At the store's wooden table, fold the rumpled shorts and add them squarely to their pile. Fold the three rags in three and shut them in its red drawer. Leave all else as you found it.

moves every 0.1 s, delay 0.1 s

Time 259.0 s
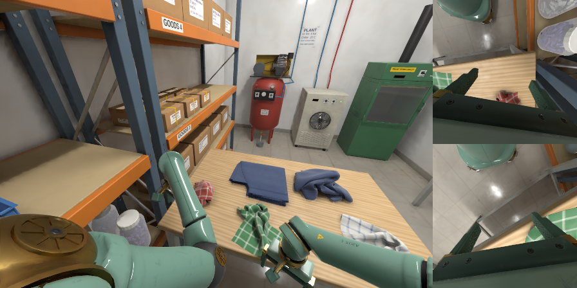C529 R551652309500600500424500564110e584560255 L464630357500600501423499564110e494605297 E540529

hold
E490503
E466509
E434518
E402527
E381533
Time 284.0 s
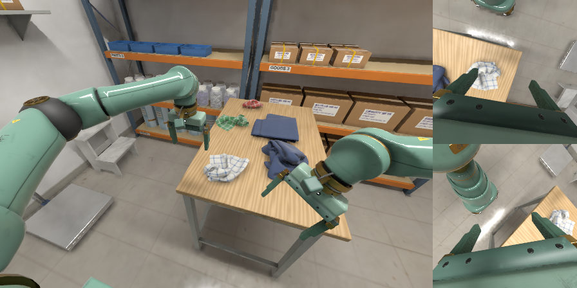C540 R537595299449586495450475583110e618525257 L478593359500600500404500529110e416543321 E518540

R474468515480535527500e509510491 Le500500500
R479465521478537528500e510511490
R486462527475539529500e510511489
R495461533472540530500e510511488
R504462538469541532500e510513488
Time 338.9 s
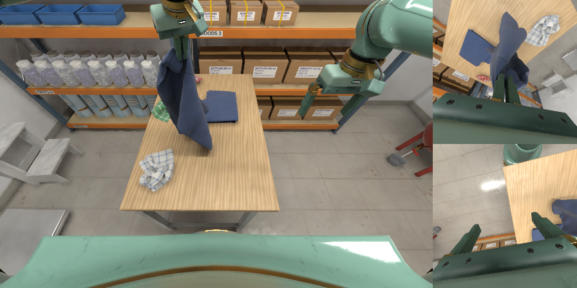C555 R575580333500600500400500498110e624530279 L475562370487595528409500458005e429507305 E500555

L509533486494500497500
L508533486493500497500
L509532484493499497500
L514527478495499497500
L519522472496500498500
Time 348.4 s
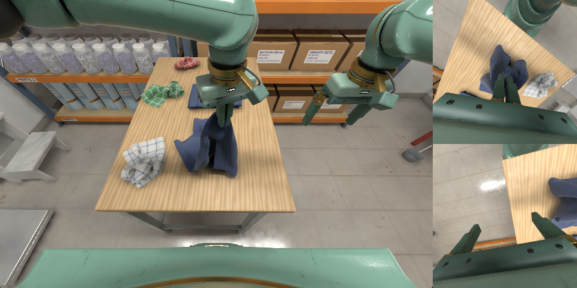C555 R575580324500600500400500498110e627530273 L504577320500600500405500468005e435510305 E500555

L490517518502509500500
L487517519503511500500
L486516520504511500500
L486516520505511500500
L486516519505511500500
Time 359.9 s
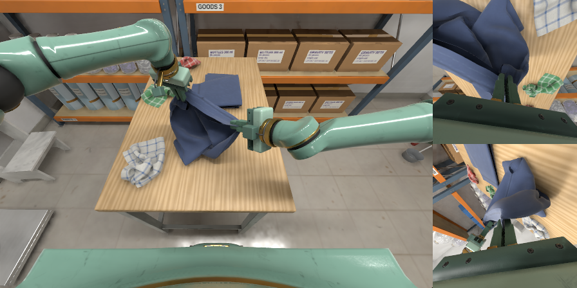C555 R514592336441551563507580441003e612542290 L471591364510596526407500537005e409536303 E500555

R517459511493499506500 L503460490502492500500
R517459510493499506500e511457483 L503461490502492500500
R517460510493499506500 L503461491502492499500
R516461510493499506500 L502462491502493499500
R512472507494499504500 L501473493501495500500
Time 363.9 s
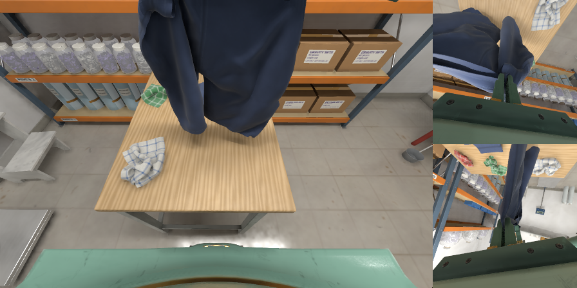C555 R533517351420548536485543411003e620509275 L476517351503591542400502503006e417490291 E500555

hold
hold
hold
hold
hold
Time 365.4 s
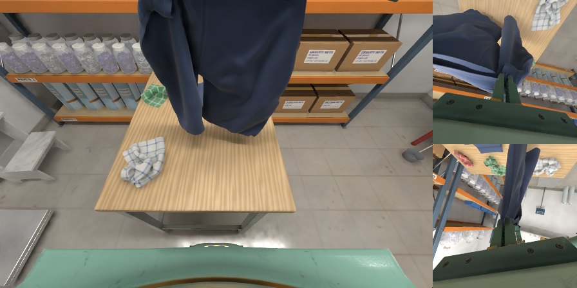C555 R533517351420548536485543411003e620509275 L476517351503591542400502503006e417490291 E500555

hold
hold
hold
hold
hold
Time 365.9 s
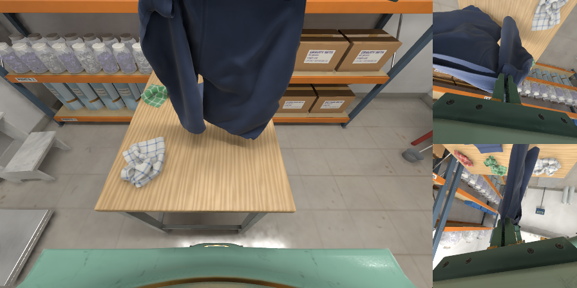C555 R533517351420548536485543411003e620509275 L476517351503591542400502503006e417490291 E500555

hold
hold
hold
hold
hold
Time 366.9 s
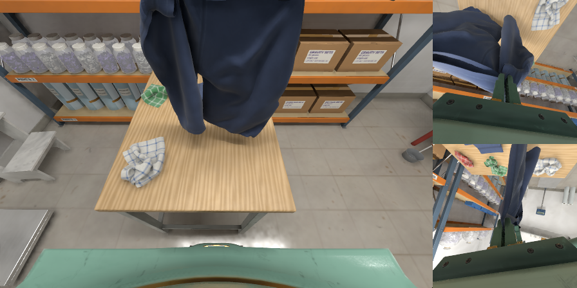C555 R532517351421549537485543411003e619510276 L477517351501591542400501501005e418490291 E500555

hold
hold
hold
L499500500
hold
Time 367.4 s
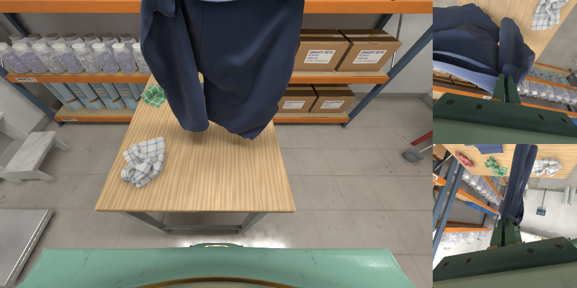C555 R532517351421549537485543411003e619510277 L477517352501591542400500501005e419489291 E500555

E500499
E500485
E500461
E500439
E500435
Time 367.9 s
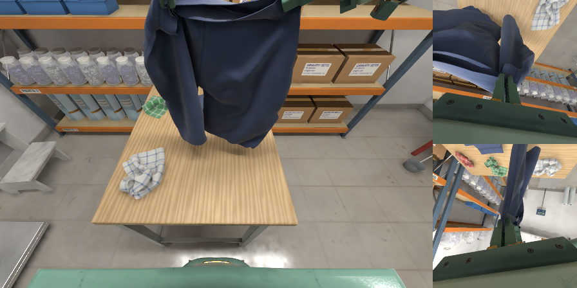C549 R532518350421549537485543411003e619512275 L477519350501591542400500501005e419491290 E500550

E500453
hold
hold
hold
hold
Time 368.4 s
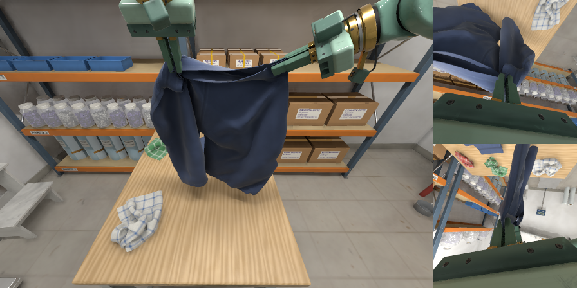C538 R532523347421549537485543411003e619516273 L478523348501591542400500501005e419495287 E500538

hold
hold
hold
hold
hold
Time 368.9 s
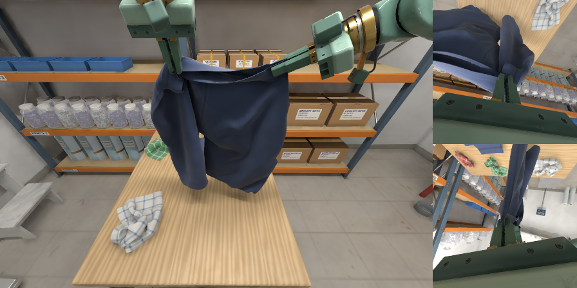C538 R532523347421549537485543411003e619516273 L478523348501591542400500501005e419495287 E500538

hold
hold
hold
hold
hold
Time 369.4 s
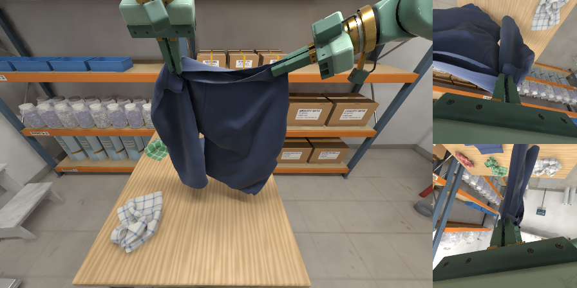C538 R532523347421549537485543411003e619516273 L478523348501591542400500501005e419495287 E500538

hold
hold
hold
hold
hold
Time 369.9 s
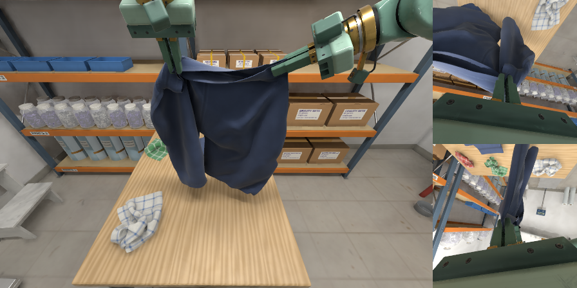C538 R532523347421549537485543411003e619516273 L478523348501591542400500501005e419495287 E500538

hold
hold
hold
hold
hold
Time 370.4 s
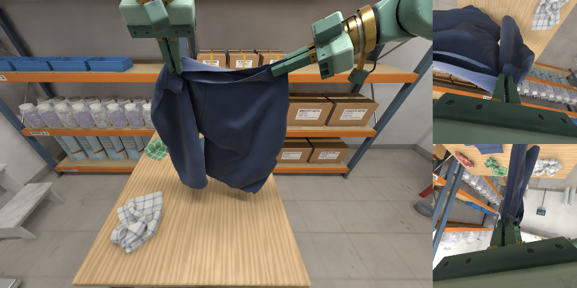C538 R532523347421549537485543411003e619516273 L478523348501591542400500501005e419495287 E500538

hold
hold
hold
hold
hold
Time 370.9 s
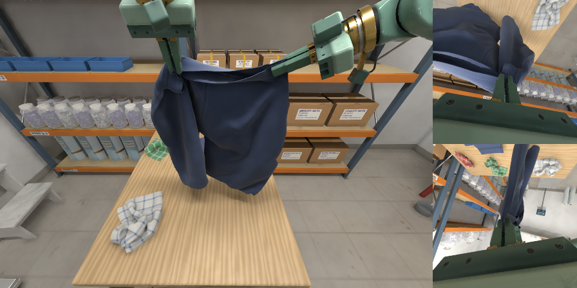C538 R532523347421549537485543411003e619516273 L478523348501591542400500501005e419495287 E500538

hold
hold
hold
hold
hold
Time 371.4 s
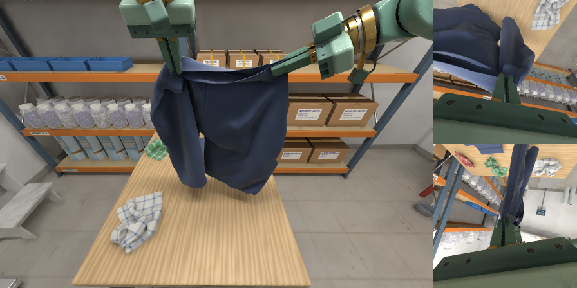C538 R532523347421549537485543411003e619516273 L478523348501591542400500501005e419495287 E500538

hold
hold
hold
hold
hold
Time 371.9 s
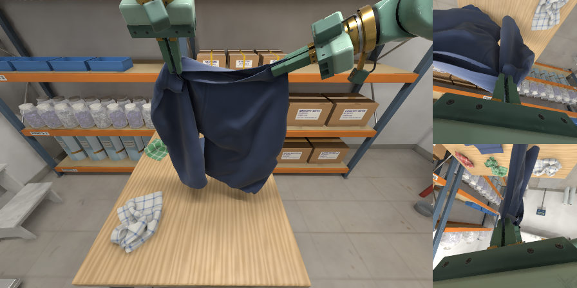C538 R532523347421549537485543411003e619516273 L478523348501591542400500501005e419495287 E500538

hold
hold
hold
hold
hold
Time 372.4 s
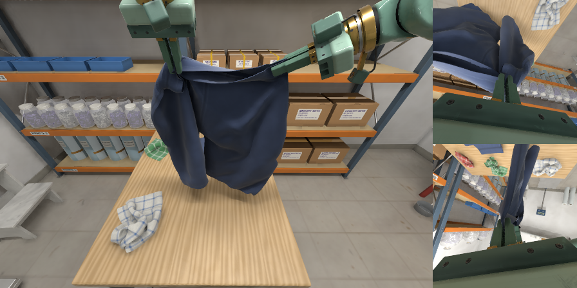C538 R532523347421549537485543411003e619516273 L478523348501591542400500501005e419495287 E500538

hold
E500501
E500516
E500540
E500561
E500564
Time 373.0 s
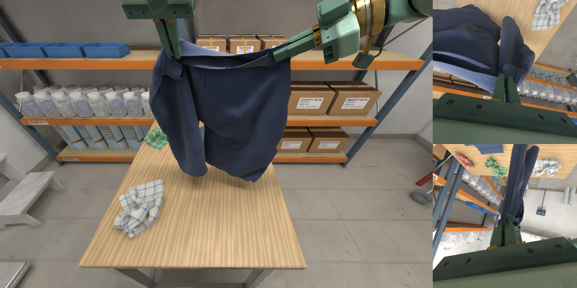C543 R532521348421549537485543411003e619514274 L478521349501591542400500501005e419493288 E500543

E500547
hold
hold
hold
hold
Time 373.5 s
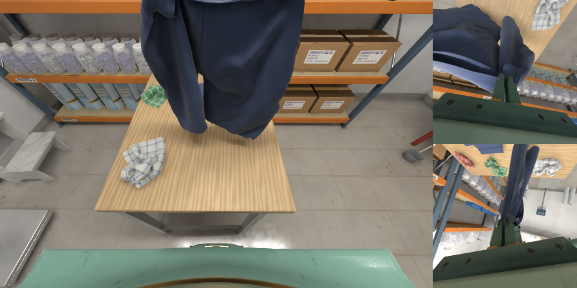C555 R532517351421549537485543411003e619510277 L477517351501591542400500501005e419489291 E500555

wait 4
R506501519501504500500 L503498519506502499500
R511500539502508502500 L509497539512505499500
R513501547502509503500 L511498547514506499500
R514501547502510503500 L511497547515506498500
R513499545503510503500 L511496545515506498500
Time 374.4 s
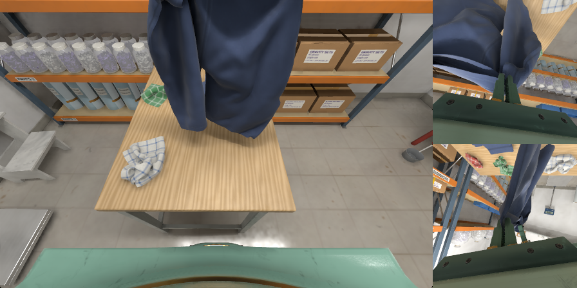C555 R535516364423545544476544414003e616511281 L481516365505585553400501507005e423494296 E500555

R513499544503510503500 L510495544515506498500e511515510
R514500545502511503500 L511496545516507498500
R514500546502511503500 L511496545516507498500
R514500546503510503500e476513523 L510496545516506498500
R513502542503510502500e475511522 L510496541515506498500
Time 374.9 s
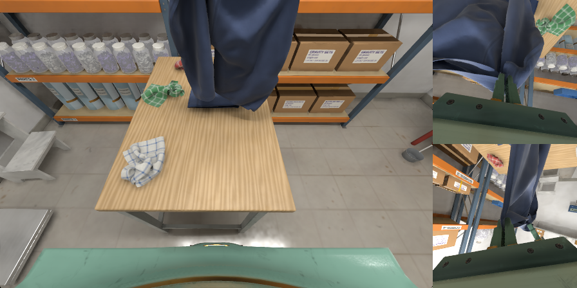C555 R543514392430537561457546422003e603516294 L489514391517566573402501522005e433505303 E500555

R509511525502506500500 L506506525
R504519507502502498500 L500515507502501500500
R502522498503500497500 L498518497498500501500
R501523496503500497500 L498520496497500501500
R501524497502500497500 L498521498497500501500
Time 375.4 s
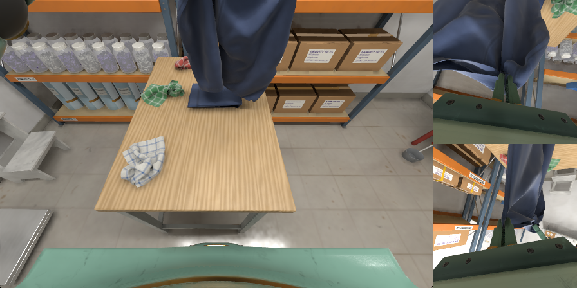C555 R546519401433534566453550427003e601520297 L491519400522560577404500527005e435510305 E500555

R501525496502499496500 L498522496496500501500
R501526486502497495500 L497524486495498501500e487504500
R501528475502495495500 L497525475494497502500e482500498
R500528469503493494500 L497524470494498502500e480499497
R501529469503493494500 L498525470494498501500e482502498
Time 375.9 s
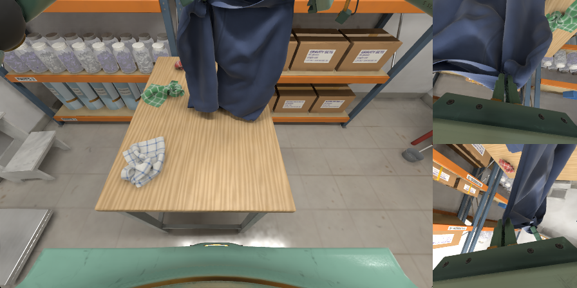C555 R545533393432534564461557428003e611528291 L491534392518568571403501525005e427513305 E500555

R500529470503493494500 L497526471493497501500
R500529470503493493500e518509483 L497527471493497502500
R500529469503494493500 L498525471493497502500
R500529469503494494500 L498525470493497502500
R501529469503493494500 L498526470494497502500
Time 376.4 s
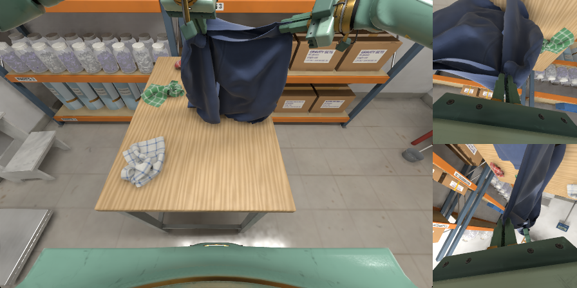C555 R545546379428537559474564428003e619532283 L491547378514575564402501521005e422514304 E500555

R501528469503493494500 L497526471494497501500
R500528469503493493500 L498526471493497501500
R500528469503493493500 L497526471493497502500
R500529469503493493500 L498526470493497502500
R501529470502493494500e510506483 L498526470493497502500
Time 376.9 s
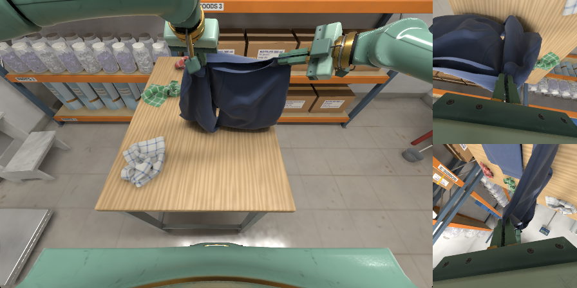C555 R545560363425540553489571431003e626538274 L490561362510583555401501516005e418515304 E500555

R501529470503493494500e509504484 L498526471494497502500
R500528469503493493500 L498526470494497501500
R500528468503493493500 L498526470493497501500
R501527470503494494500 L498525472493497502500
R501517481501496496500 L498516483
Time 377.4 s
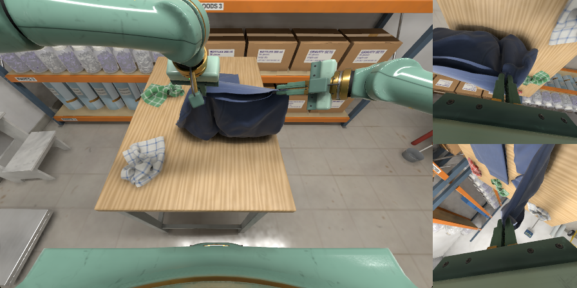C555 R545574347424545546505576435003e631541265 L490575346506589545401501511005e417516304 E500555

hold
L498501499
hold
hold
hold
